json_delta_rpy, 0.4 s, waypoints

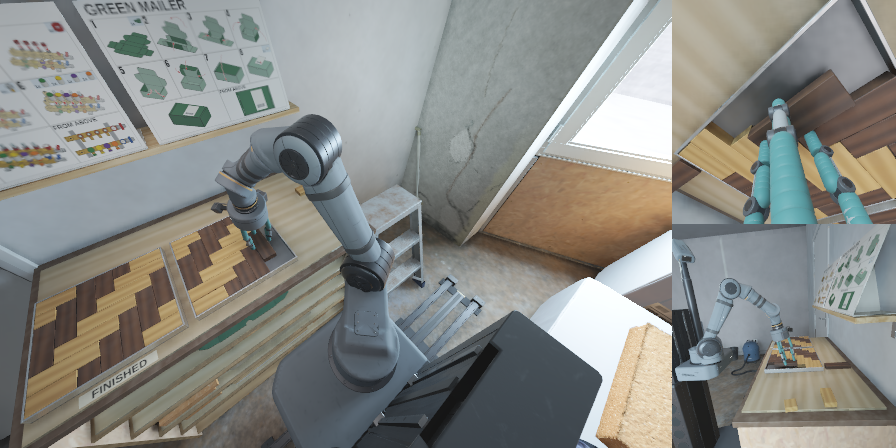R 537 40 52, 22 0 -98, -98 0 -22, 52. Base. Camera 2 120 659, 52 -41 -75, -62 -79 0

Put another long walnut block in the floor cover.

{"arm": {"position": {"x": 0.9, "y": 1.0, "z": -2.6}, "grip": 0.53}, "base": {"forward": 0.0, "left": -0.2, "turn_left": 0.0}}
